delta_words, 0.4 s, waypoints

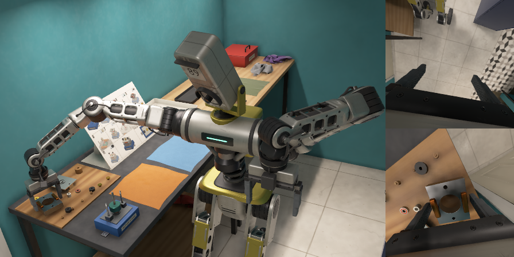R -642 931 1186, 0 100 0, -72 0 -69, 92. L 160 635 750, 0 100 0, 88 0 -47, 110. Base. Camera 970, -3 47 88, 100 7 0

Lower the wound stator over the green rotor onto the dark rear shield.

R down 4 tipaway 0 L right 0 B500500500
